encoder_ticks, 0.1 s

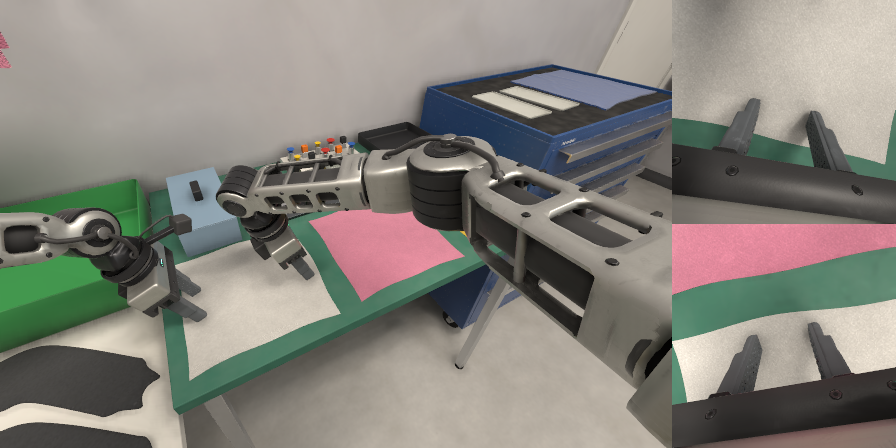R joints 81 8 -101 60 73 -91 -42, 533 -108 16, 5 -37 -93, -99 -13 0, 49. L joints 97 27 -127 82 -59 41 -45, 509 91 16, 5 -37 -93, -99 -14 0, 49. Torso joints 402. Base. Head -20 40. Camera 120 -29 465, 72 -26 -64, -34 -94 0
2971,2135,893,2735,2883,1012,1571,49,3155,2352,602,2977,1382,2512,1533,49,402,0,0,2048,1820,2503

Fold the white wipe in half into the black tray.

2968,2132,893,2729,2882,1014,1568,49,3149,2349,603,2971,1382,2511,1530,49,402,0,0,2048,1820,2503
